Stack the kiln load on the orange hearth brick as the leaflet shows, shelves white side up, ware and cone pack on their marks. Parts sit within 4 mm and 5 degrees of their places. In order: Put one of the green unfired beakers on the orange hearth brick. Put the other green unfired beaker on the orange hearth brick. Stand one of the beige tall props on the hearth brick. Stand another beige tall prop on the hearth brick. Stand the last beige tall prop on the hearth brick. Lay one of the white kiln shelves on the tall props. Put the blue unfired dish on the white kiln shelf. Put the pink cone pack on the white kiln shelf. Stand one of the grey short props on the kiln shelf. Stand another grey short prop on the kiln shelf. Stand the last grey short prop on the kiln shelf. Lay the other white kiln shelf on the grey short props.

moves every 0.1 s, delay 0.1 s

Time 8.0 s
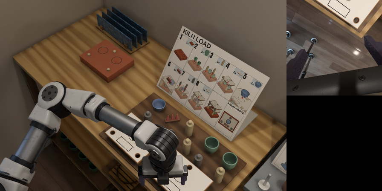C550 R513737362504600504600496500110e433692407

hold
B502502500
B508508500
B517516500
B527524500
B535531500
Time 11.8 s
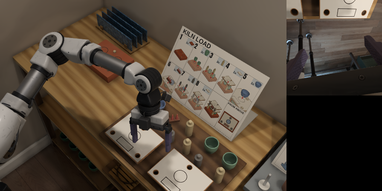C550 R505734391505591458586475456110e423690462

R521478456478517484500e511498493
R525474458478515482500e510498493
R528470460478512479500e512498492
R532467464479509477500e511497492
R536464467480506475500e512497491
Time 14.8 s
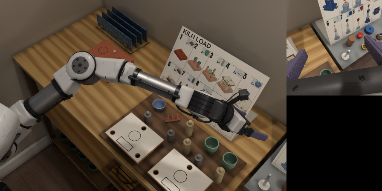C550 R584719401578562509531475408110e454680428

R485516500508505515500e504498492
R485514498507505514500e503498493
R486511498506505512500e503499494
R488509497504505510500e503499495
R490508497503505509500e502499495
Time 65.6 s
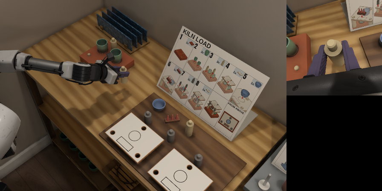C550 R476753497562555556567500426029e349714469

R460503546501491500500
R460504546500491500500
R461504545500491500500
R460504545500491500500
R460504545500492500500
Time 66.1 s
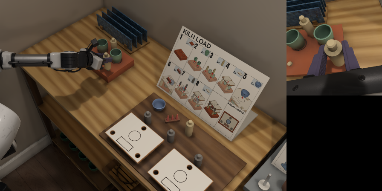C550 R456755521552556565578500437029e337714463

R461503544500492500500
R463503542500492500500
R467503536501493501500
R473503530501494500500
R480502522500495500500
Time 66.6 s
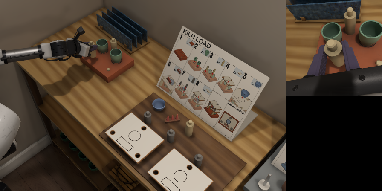C550 R437756542543556571586500449029e331714459

R486501516500496500500
R492500508
hold
hold
hold
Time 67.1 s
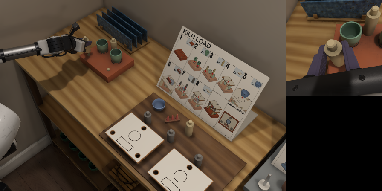C550 R431757549539555574588500453029e330714459

hold
R501507502
R502513504
R502516504
R501513502
R500511500
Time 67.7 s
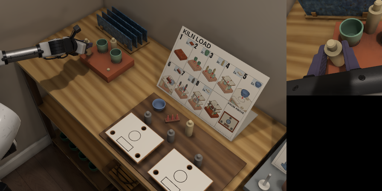C550 R431762550539555574588500453029e331717460

R500509499
hold
hold
hold
R500501500499500500515
hold
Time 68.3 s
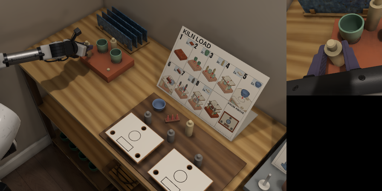C550 R431765550539555574588500453029e331719460

hold
hold
hold
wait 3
R498489495
R496476490
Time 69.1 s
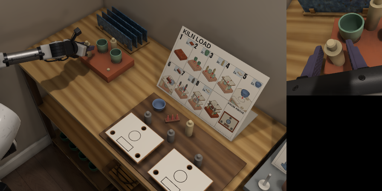C550 R431765550539556573588500453044e332719460

R497463481500502500500
R503461474500504500508
R519472466500508500500
R535489461500511501500
R546501458500514501500
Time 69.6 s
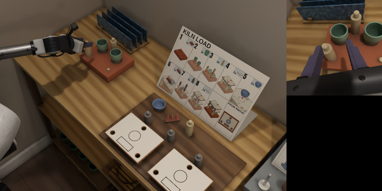C550 R435750537544556570585500447044e327708456

R547503458500515500500
R547503458499515500500
R546504458499515500500
R547504457500515500500
R546504457500515500500
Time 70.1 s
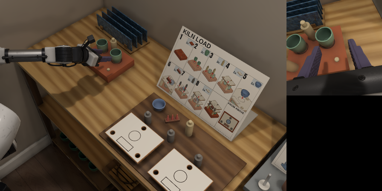C550 R458751516560556557569501427052e334707461

R546503457500515500500
R546503458500514501500
R546504457499514501500e530502515
R546504457499515500500
R545503457499515500500
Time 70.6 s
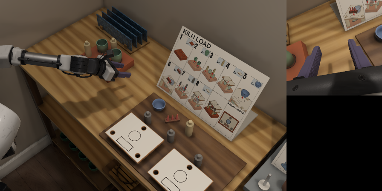C550 R481753495571557540548501413052e347708468

R545503457500515500500
R545503457500515500500
R545504457500515500500
R545503457500514500500
R545503457500514500500
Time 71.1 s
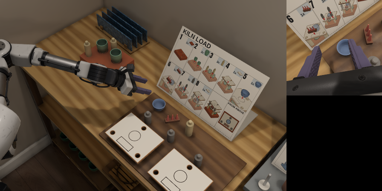C550 R504755473579557520524501403052e366708474

R544503457499515500500
R544503457499515500500
R543503458500514500500
R541503460500513500500e547499496
R535503465500512500500
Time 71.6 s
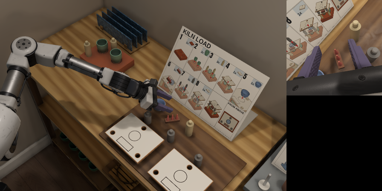C550 R526756451582558500500500400052e390706475

R529502470500510500500
R521501478500508500500
R515501485500505500500
R508500493
R503500497500501500500
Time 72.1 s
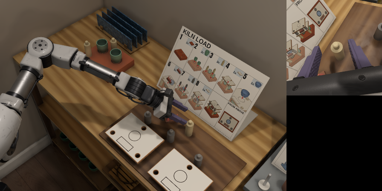C550 R538757439581558488485500401052e405705473

hold
hold
R503508500
R507517500500500500493
R510525500
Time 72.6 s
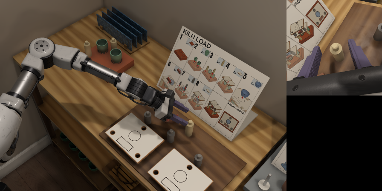C550 R539759439581558488485500401052e406705472

R511526500
R509522500
R508518499
R506514500500500500493
R505511499
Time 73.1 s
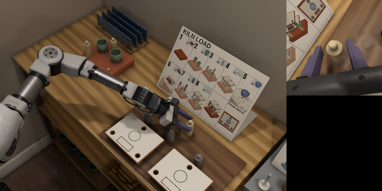C550 R544770439580558488485500401039e412714472

R502506500
hold
hold
R500500500500500500493
hold
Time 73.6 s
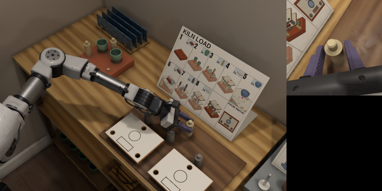C550 R545772439580558488485500401032e413716471

R500500500500500500493
hold
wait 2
R500487500500500500493
R499474501500499500504
R495459505500498500500
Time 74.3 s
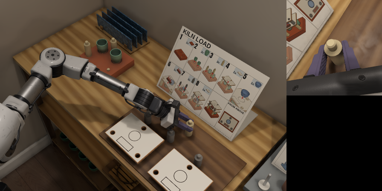C550 R545771439580558488485500401029e413715471

R488456512500495500500
R475468525500491500500
R463486537500487500500
R457498543500485500500
R456500544500484500500
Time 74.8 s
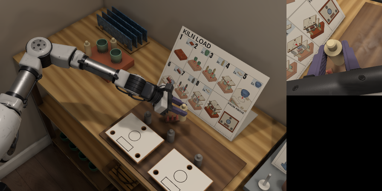C550 R536755448581558497497500400029e402705473

R456501543500484500500
R455502544500484500500
R455502544500484500500
R455502543500484500500
R455501543500484500500
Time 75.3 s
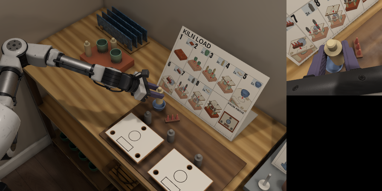C550 R513756470579558520524500403029e378709476

R455501543500484500500
R454501544500484500500
R454502543500484500500
R454502543500484500500
R454502543500484500500
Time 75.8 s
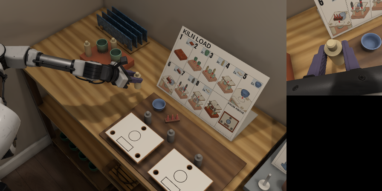C550 R490756492571558541550500413029e358711472

R455501542500484500500
R456501540500485501500
R462501535500487500500
R468501530501489500500
R476501522500491500500
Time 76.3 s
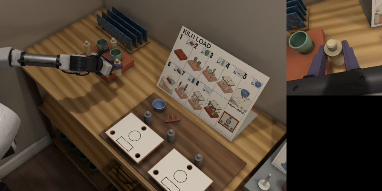C550 R468757512558558557571500429029e345712467

R484501515500494500500
R492500507500497500500
R497500503
hold
hold
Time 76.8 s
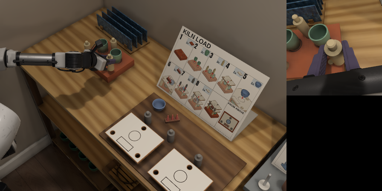C550 R461758519552558563577500436029e341712466

hold
R494502506
R490504512
R489509513
R492511509500500501500
R495512505
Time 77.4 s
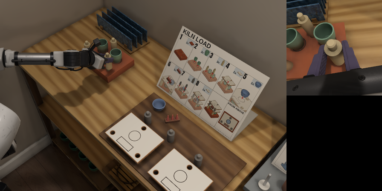C550 R458759523552558562577500436029e340713465

R498511502
R500510500
R500508500
R500504500
hold
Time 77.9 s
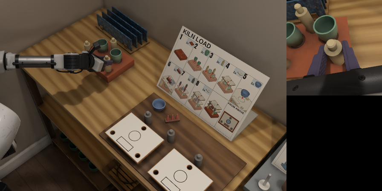C550 R457765524552558563577501436029e339716465

hold
R500501500500500500515
hold
hold
hold
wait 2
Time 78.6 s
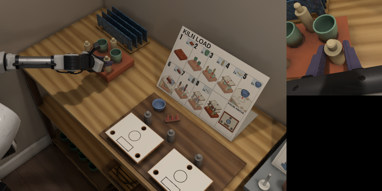C550 R457765524552558563577501436040e339717465

hold
hold
R497488496
R494477492
R492467489
R493468488
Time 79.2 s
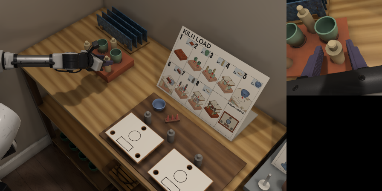C550 R456761523552558563577501436044e338713464

R494472491
R495481493
R497490497
hold
hold
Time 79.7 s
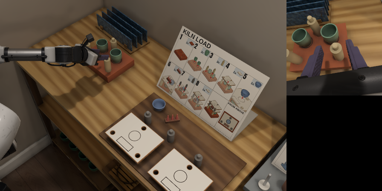C550 R453749518552558563577501436044e334704461

R501500500
hold
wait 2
B498503500
B495509500
B492517500
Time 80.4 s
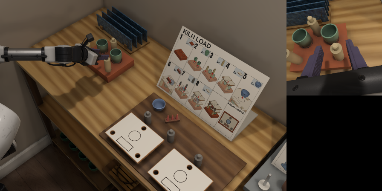C550 R452749518552558563577501436044e334704461

B489525500
B487531500
R499500500 B484536500
B482539500
B481542499
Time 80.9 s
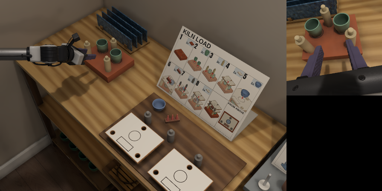C550 R437749519552558563577501436044e321704461

B481543499
B481544500
B481542500
B482540500
B484535500
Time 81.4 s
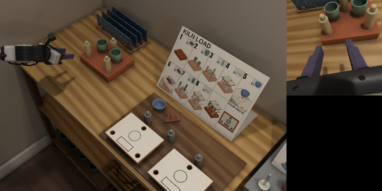C550 R413749520552558563577501436044e297704462

B487531500
B489524500
B492518499
B495510500
hold
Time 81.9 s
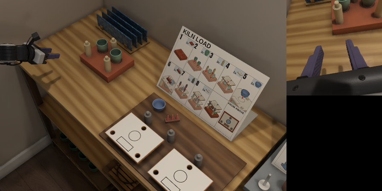C550 R399749520552558563577501436044e281704463

hold
hold
hold
hold
R505501492503502501516
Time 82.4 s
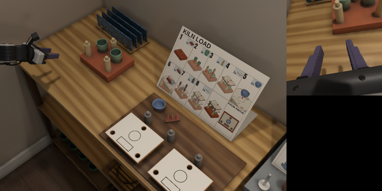C550 R399749520552558563577501436044e280704463

R512502483507505503500
R520503472511508504500
R524503466514510505500
R526504462516511506500
R527503461516511507500
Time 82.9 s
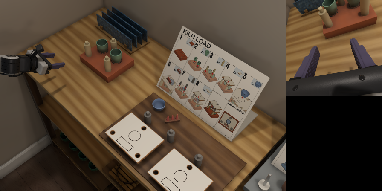C550 R407750509556551565568516429060e283706465

R527503460516511506500
R527503460516511506500
R527504460516512506500
R528504460516512507500
R527504460516511506500
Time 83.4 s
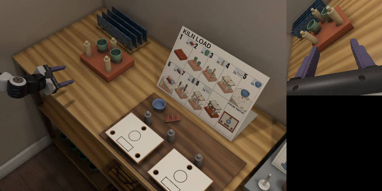C550 R420752489564539566550544425060e295708471

R527504460516511506500
R527504460516511506500
R527504460516512507500
R527504459516512507500
R527504459515511506500
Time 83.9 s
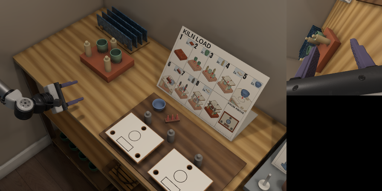C550 R434754468573528562530569434060e315707476

R528505459515511506500
R527505460516511506500e549500499
R527504459516512506500e549499495
R527504459516512506500e549497492
R527505459516511507500e549495490
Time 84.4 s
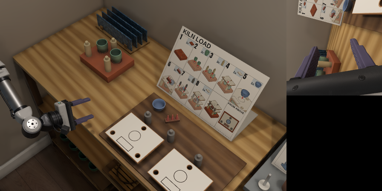C550 R447756448582520553510587452060e340706477

R527505459516511507500
R526505460515511506500
R525504461515511506500
R521504466513509505500
R518504471511508505500
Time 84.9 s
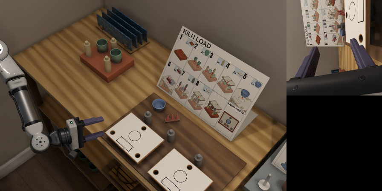C550 R460758428589516542493597477060e364704470

R513504479508506503500
R509502485505504502500
R505501493502502501500
R502500498501501501500
R500500500
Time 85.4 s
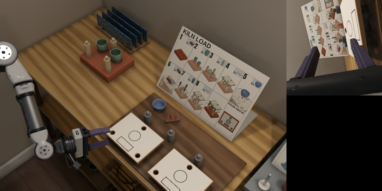C550 R466759419592516537488598488060e374702465

hold
hold
R502510500
R505520501
R507527501
R508526501
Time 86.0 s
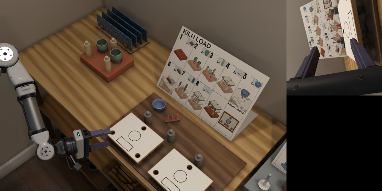C550 R466763420592516537487598488060e375705464

R510520503
R515512505
R517507507
R518504507
R516503507
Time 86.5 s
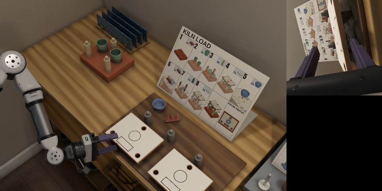C550 R473772421592516537488599488060e379711463

R513502506
R508501503
R503500501
hold
R499500500500500500460
